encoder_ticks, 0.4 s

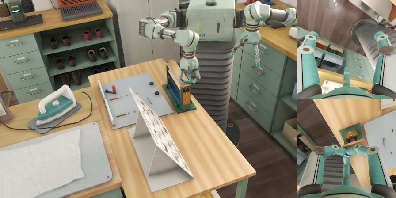R joints 104 20 -95 83 -113 110 -40, 542 -74 1076, 0 0 -100, -38 -92 0, 4, tips 0 -10 132, 8 4 132, -9 5 132. L joints 109 47 -81 117 -114 130 -62, 400 211 1154, 0 0 -100, 0 -100 0, 142, tips 0 82 147, 71 -41 147, -71 -41 147. Torso joints 399. Base. Camera 1751 65 1875, -77 -23 -59, -23 97 -9
3228,2271,962,2996,766,3300,1597,4,0,-10,132,8,4,132,-9,5,132,3290,2578,1121,3383,748,3523,1340,142,0,82,147,71,-41,147,-71,-41,147,399,0,0,2048

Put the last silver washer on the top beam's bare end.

3249,2269,961,2985,776,3316,1580,0,0,-8,130,5,2,129,-5,2,129,3290,2578,1121,3383,748,3523,1340,142,0,82,147,71,-41,147,-71,-41,147,399,0,0,2048
